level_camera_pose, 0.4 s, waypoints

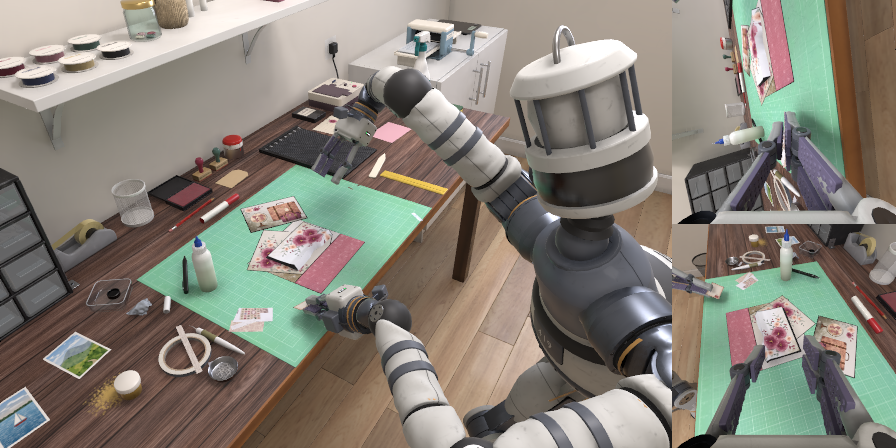R -32 610 1025, -53 71 -46, -66 0 75, 48. L -62 713 694, -57 49 66, 31 87 -38, 1. Camera 763, -2 60 80, 100 3 0
R492652506447571454434500575048 L485678424443549566531587462001

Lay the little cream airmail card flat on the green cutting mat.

R492653506447571454434500575048 L489678451458552574525585454000
